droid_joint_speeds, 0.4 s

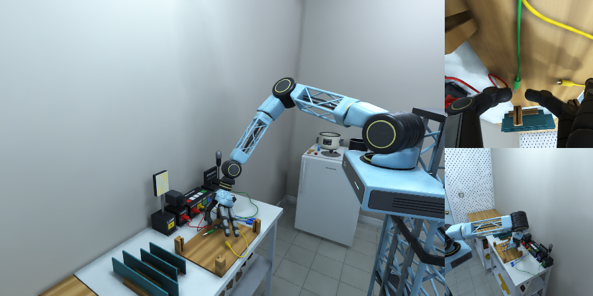R joints 46 75 42 106 -61 15 -118, 698 -3 46, 20 42 -88, -85 52 6, 22, tips 0 -24 158, 30 125 157, 0 21 160, -30 125 157. Torso joints 756. Camera 382 921 710, 27 -92 -28, -96 -29 1

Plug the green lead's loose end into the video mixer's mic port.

[-0.02, 0.03, -0.03, -0.02, -0.03, -0.04, -0.01, 0.86, 0.000, 0.000, 0.000, 0.000, 0.000, 0.000, 0.000, 0.000, 0.000, 0.000, 0.000, 0.000, 0.000]
